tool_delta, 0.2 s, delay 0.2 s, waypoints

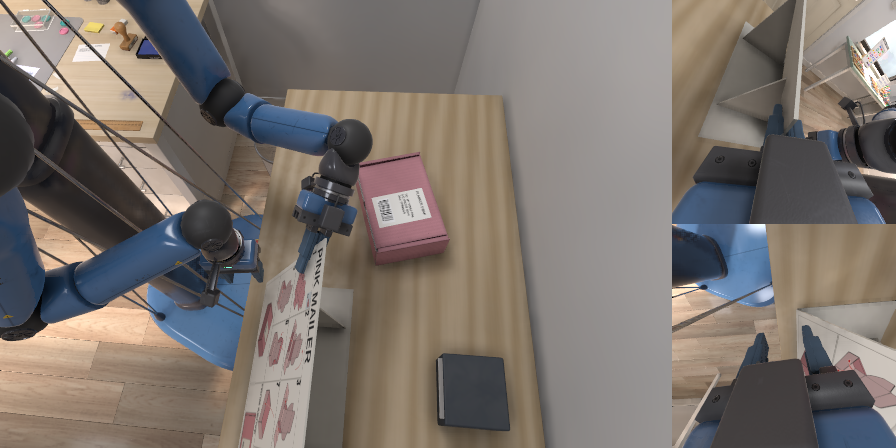R -224 758 273, 0 100 0, 100 0 2, 50. L -86 650 248, -36 50 -79, -86 -51 8, 7. Base. Camera 1591, -5 89 45, 100 5 0

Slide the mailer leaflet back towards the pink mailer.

R500500500498500500500 L494499492501500500523 B500500500
